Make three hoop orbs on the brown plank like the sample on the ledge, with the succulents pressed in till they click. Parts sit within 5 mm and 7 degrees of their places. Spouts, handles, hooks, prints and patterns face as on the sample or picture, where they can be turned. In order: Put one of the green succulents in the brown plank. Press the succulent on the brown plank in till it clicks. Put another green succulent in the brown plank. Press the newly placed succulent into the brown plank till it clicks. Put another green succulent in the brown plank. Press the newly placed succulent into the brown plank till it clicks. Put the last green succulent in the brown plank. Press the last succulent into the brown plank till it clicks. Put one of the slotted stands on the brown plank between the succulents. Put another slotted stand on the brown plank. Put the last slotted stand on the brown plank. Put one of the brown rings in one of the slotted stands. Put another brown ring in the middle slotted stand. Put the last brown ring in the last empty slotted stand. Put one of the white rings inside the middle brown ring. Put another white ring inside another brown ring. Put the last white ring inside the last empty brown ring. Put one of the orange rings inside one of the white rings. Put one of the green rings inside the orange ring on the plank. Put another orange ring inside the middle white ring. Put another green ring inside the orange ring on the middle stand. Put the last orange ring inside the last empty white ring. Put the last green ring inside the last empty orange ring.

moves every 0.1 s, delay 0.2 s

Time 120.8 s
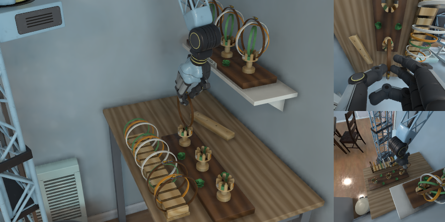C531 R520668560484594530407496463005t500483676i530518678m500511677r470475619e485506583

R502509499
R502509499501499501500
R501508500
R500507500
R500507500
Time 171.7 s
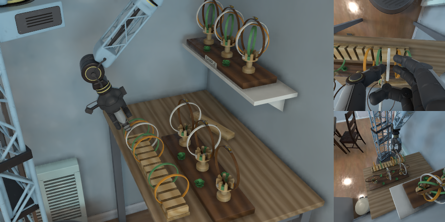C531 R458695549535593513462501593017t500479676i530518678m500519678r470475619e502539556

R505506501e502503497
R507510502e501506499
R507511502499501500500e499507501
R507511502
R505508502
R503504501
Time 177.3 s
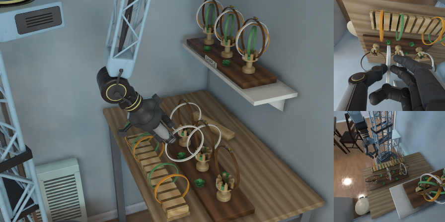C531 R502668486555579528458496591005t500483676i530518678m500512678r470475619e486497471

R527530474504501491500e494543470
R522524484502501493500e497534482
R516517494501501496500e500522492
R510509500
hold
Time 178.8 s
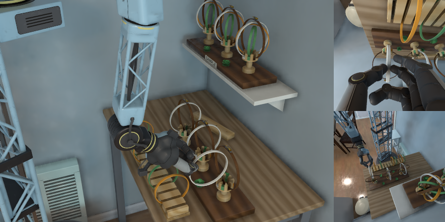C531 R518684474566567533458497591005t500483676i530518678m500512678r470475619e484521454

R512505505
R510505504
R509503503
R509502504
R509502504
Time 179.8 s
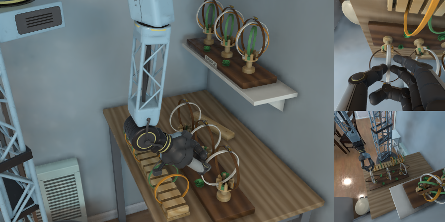C531 R529687478566567533458497591005t500483676i530518678m500512678r470475619e488524459

R508502504
R508503504
R507503503
hold
hold
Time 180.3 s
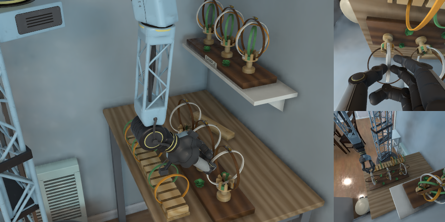C531 R533688480566567533458497591005t500483676i530518678m500512678r470475619e489525461

hold
Rt500493500m500503500
Rt500495499
Rm500503500
Rt500497500m500504500
Rt500499501m500505501
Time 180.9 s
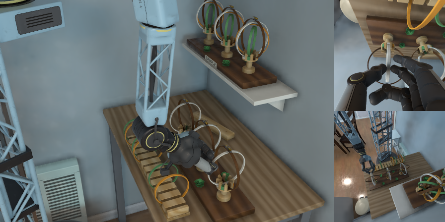C531 R534688480566567533458497591010t500480676i530518678m500513677r470475619e489526461

Rt500500501
hold
Rt500501500m500501500
Rt500501500
hold
hold
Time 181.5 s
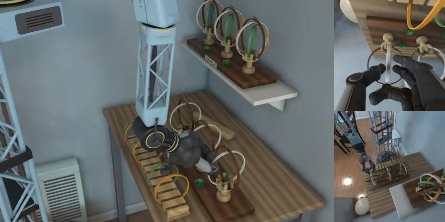C531 R534688480566567533458497591016t500479676i530518678m500519678r470475619e489526461

R496497499
R492494497
R486490496500500501500
R481488497
R474491506499500503500
R468496517497500505500e503488509
R465500528496500507500
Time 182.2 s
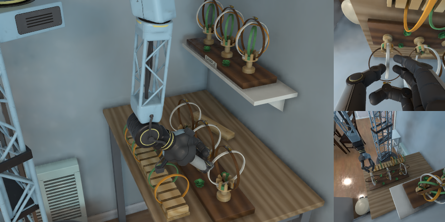C531 R529685479566568533458497591016t500479676i530518678m500519678r470475619e488522460

R461503534495501509500
R460505537495501510500
R460505537495500510500e515497534
R460506537495500509500e515499534
R459506536495500509500
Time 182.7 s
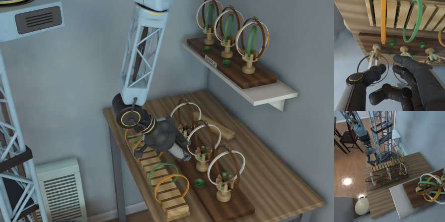C531 R510685491557577527460498591016t500479676i530518678m500519678r470475619e493517471

R460507537495501509500
R461507537495501509500e515509545
R461508537496501509500e513512544
R460509536496501508500e513514545
R460510536496501507500e511520544
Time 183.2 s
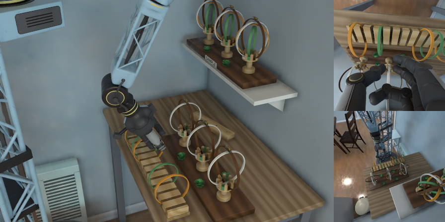C531 R490688509545587520460500592016t500479676i530518678m500519678r470475619e501520491

R461512535497501506500e509525540
R467513531498501504500e507527534
R474514525e505528526
R485513517
R494511510
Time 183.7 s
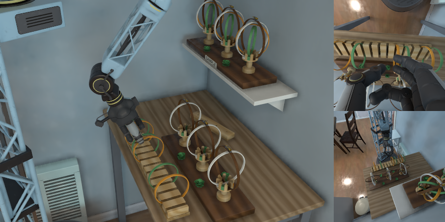C531 R470694526535593514462501593016t500479676i530518678m500519678r470475619e506530511

R500506504500501501500
hold
R501500500500500500500
hold
hold
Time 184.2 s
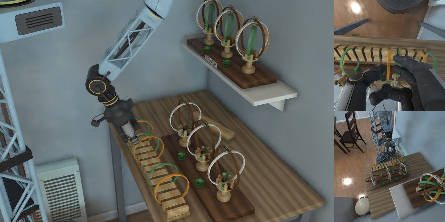C531 R467698531534593513463501593016t500479676i530518678m500519678r470475619e506537516

R502503500
R504507501
R505510502
R506511503
R506511503
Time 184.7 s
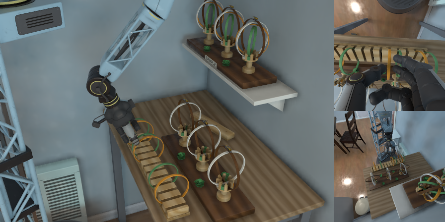C531 R467699531535593513463501593016t500479676i530518678m500519678r470475619e506538517

R505509502
hold
hold
hold
Rt500504500m500495500
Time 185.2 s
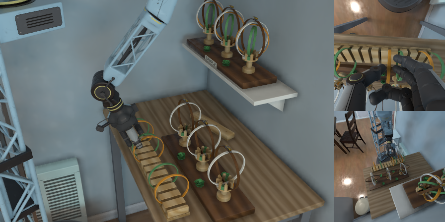C531 R470704532535593513463501593016t500479676i530518678m500519678r470475619e507541518

Rm500494499
Rm500494499
Rm500493498
Rm500493498
Rt500502500m500492497
Rt500503500m500492497
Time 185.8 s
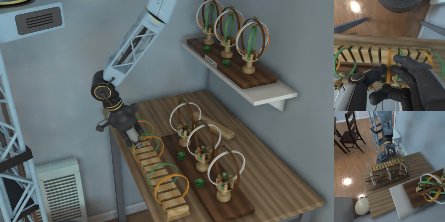C531 R470704532535593513463501593007t500482676i530518678m500513678r470475619e507541518

Rt500505499
Rt500507498m500492497
Rt500508497
Rt500508496
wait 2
R500495501e501495494
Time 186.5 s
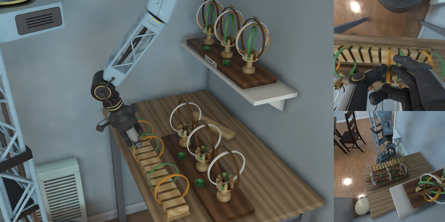C531 R470704532535593513463501593005t500483676i530518678m500512677r470475619e507541518

R500489500e500488495
R500482500
R499479500
R500479501
R500485500
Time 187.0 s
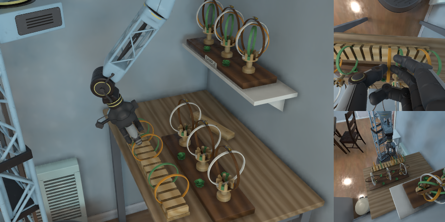C531 R470699532535593513463501593005t500484676i530518678m500512677r470475619e506537517

R500491500
R500497500
hold
hold
hold
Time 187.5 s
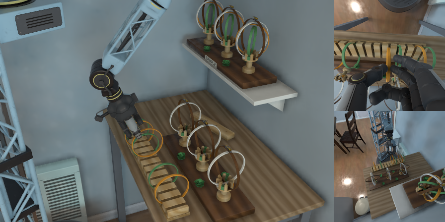C531 R470693532535593513463501593005t500484675i530518678m500512678r470475619e506530518

R502495501500501500500
R505488503500504500500e499485497
R511477507500508501500
R514469511500512501500
R516461517501515500500
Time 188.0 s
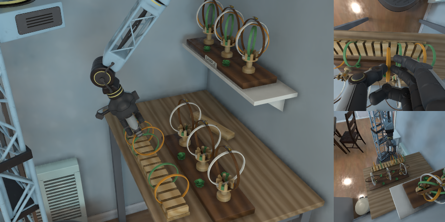C531 R471690533535593512466501594005t500484675i530518678m500512678r470475619e506527518

R514458524501518498500e489453520
R508462532501519496500e490466528
R499471539501519494500e493486539
R490483547501517491500e499508551
R484493551500516488500e501529562
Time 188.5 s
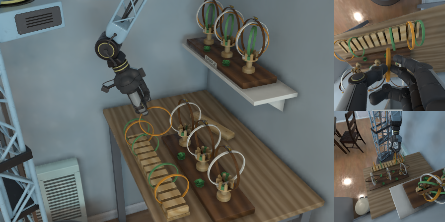C531 R477672544540592502494500600005t500484675i530518678m500512678r470475619e502506526

R484503550500514486500e500546567
R488511547499513484500e496555570
R496518540498511483500e492560564
R505523534497510482500e489560556
R516527527496509482500e486556548
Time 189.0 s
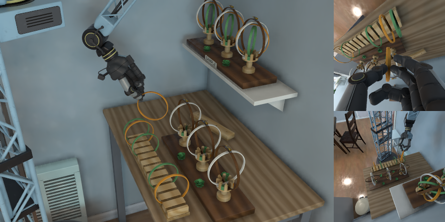C531 R472671568558581490520498598005t500484675i530518678m500512678r470475619e500519555

R523528522496508482500
R528526516496507484500e486545529
R528523510496505486500e490536519
R524517503497503491500e494524509
R516512499498501495500e497514504
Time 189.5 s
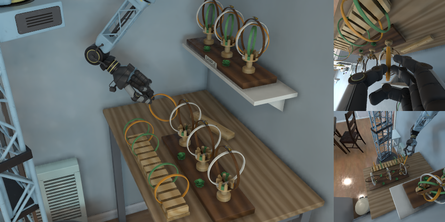C531 R482683579576560475533497594005t500484675i530518678m500512678r470475619e494545577

R508505499
hold
hold
hold
R504502498501499500500
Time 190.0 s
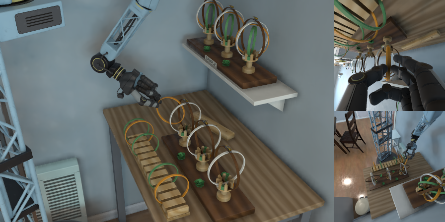C531 R488687579580554472535497594005t500484675i530518678m500512678r470475619e492552580

R507504496
R510506495500499501500
R512506495500499501500
R512505495
R511503495
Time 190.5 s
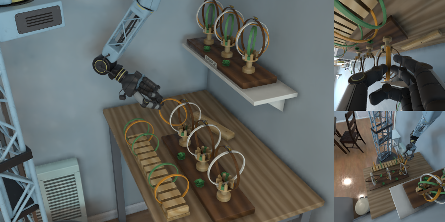C531 R491689578580555474533497594005t500484675i530518678m500512678r470475619e493552579

R510502495
R510502496e504499492
R509502496
R509502496
R510501496
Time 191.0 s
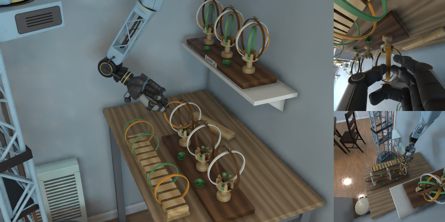C531 R496690576579555474533497594005t500484675i530518678m500512678r470475619e494551576

R510501496
R509501496
R508501495
R508502496
R507503497
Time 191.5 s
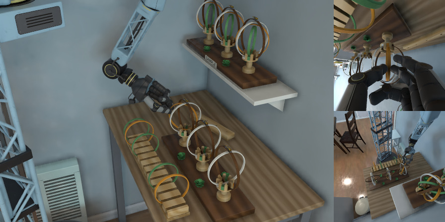C531 R501691574579555474533496594005t500484675i530518678m500512678r470475619e496550574

R504502498
hold
hold
hold
Rt500493500m500503500
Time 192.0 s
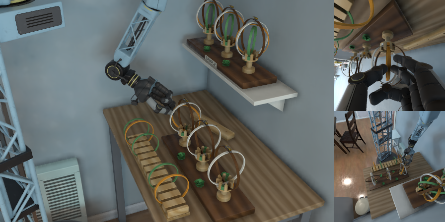C531 R503692572579555474533497594005t500484675i530518678m500512678r470475619e496549572

Rt500495499
Rm500503500
Rt500497500m500503500
Rt500499501m500505500
Rt500500501
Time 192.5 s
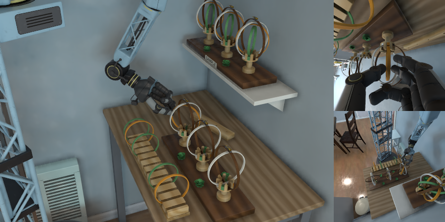C531 R503692572579555474533496594012t500479675i530518678m500515678r470475619e496549572

Rm500502501
hold
hold
hold
R495498502
R490494504e499501501
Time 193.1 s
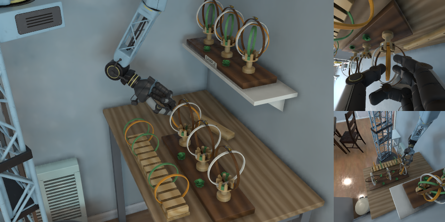C531 R503692572579555474533496594016t500479676i530518678m500518678r470475619e496549572

R483491505500499501500
R480489502501497502500
R480491495502494506500
R482494487502491510500
R484496480502489513500e510477478
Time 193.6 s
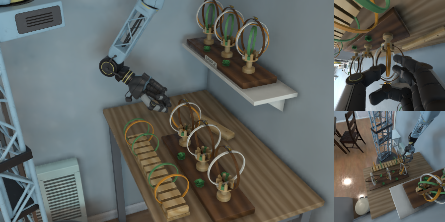C531 R496688574579557477531496595016t500479676i530518678m500518678r470475619e496548573

R483498477502488514500e511475473
R483499476502487515500e510475471
R483500475502486515500e509474471
R482501474500486515500e508477471
R481503474499485515500
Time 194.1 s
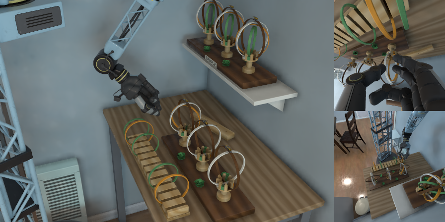C531 R487687564567574494512498599016t500479676i530518678m500518678r470475619e500537564

R479505474499485515500
R477508474498485514500e504491477
R473512473497484512500e504502481
R470516472497483510500e505510486
R469519475498484508500e504521489
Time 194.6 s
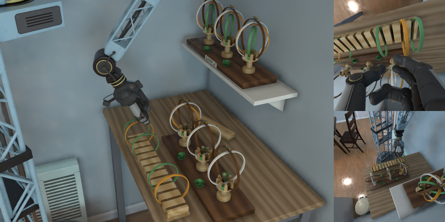C531 R476690551547588507486500599016t500479676i530518678m500518678r470475619e503529551

R472520478498486505500e503528493
R483518486499490503500e502523495
R494514494e502515497
R500509498
hold
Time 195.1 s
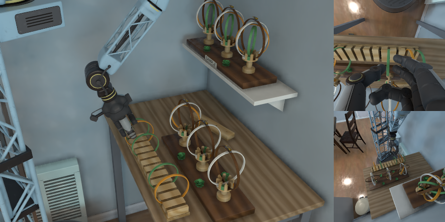C531 R464699541535593514463500593016t500479676i530518678m500518678r470475619e504539546

hold
R500499501500499500500
hold
hold
R502503501499500500500
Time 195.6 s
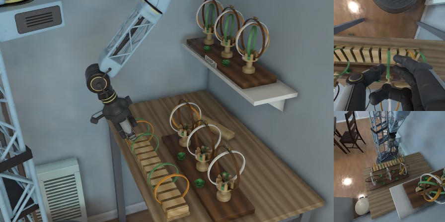C531 R464701541535593514462500593016t500479676i530518678m500518678r470475619e504541546

R504507501
R507510502
R508511502
R507510502
R505509502
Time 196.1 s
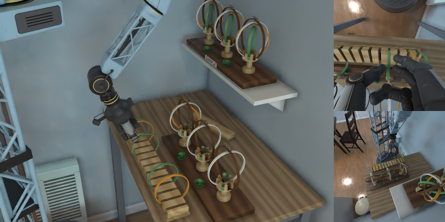C531 R466704542535593513462501593016t500479676i530518678m500518678r470475619e504542547

hold
hold
hold
hold
Rt500504500m500493498
hold
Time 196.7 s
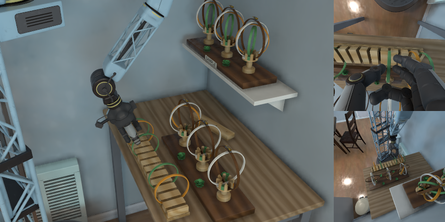C531 R467706542535593513462501593016t500479676i530518678m500518678r470475619e504544548

hold
Rm500494499
Rt500503501m500494499
Rt500504500m500494498
Rt500506500m500492497
Rt500507499
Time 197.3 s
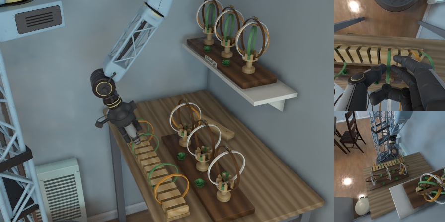C531 R467706542535593513462501593006t500482677i530518678m500511677r470475619e504544548

Rt500507498
Rt500507496
hold
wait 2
R500495500
R500489500
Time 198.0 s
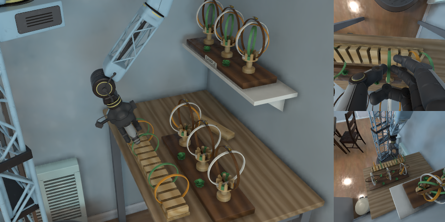C531 R467706542535593513462501593005t500483676i530518678m500512677r470475619e504544548

R500482500
R499478500e501477496
R500479500
R500484500
R500492500
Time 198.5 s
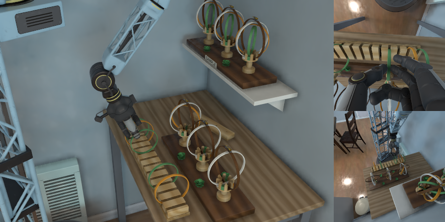C531 R467699542535593513462501593005t500484676i530518678m500512677r470475619e504538548

hold
hold
hold
R503499499500498500500
R507497497500496499500
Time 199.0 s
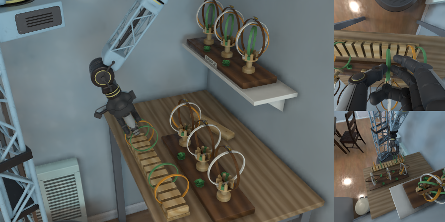C531 R467696542535593513462501593005t500484676i530518678m500512677r470475619e504534547

R514494494501492498500
R520492492502489497500
R526490489503486496500e502484478
R529489489504484495500e502484473
R530488489505482494500e502484472
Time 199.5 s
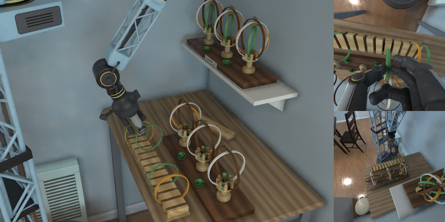C531 R474694540535592519451501587005t500484676i530518678m500512678r470475619e504530545

R529488490506482494500e501487473
R527489493506482494500e501488473
R526490495507483494500
R525491497507483495500
R525492499507483496500
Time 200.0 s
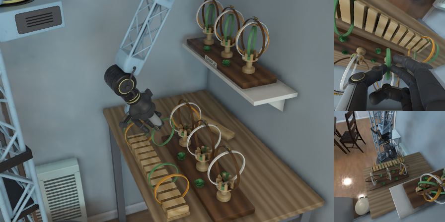C531 R488688536535585538427500568005t500484676i530518678m500512678r470475619e505523532

R525492501507482497500
R524493503507483497500
R522495504506485497500
R519498506505488498500
R514502508503492499500
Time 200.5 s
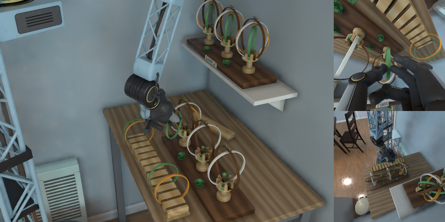C531 R501684537525577559409498542005t500484676i530518678m500512678r470475619e505519522

R509504509502496499500
R504503506
hold
R500500500
hold
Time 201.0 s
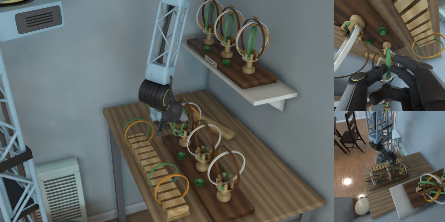C531 R506685540522575563406498534005t500484676i530518678m500512678r470475619e505521523

hold
R501501501502500499500
R501503502503500499500
R502506503505500498500
R502506505507499497500
R502507505508499497500
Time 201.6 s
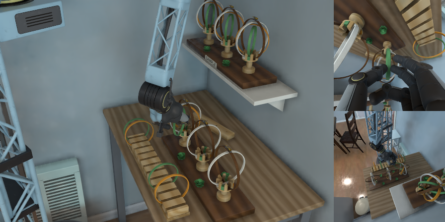C531 R506685541522573565406498534005t500484676i530518678m500512678r470475619e505522521

R503506505508500497500
R502507505507500497500
R503507505506500497500e500517484
R502506504506500497500
R502505503506500497500
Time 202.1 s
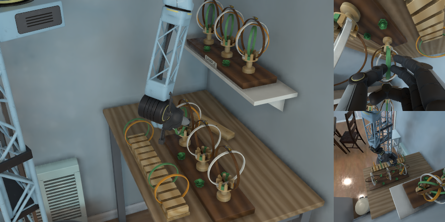C531 R507689544525563574406499533005t500484676i530518678m500512678r470475619e506531515

R501505504506500498500
R502505505505500498500
R503504504505500497500
R502505504505500497500
R502504504505500498500
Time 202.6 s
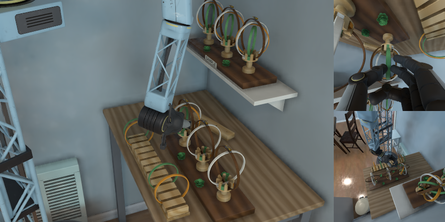C531 R509691546527554579406499533005t500484676i530518678m500512678r470475619e506539508

R501504504505499498500
R502504504505499498500
R502504504505500497500
R502504505505500498500
R502504506504500498500
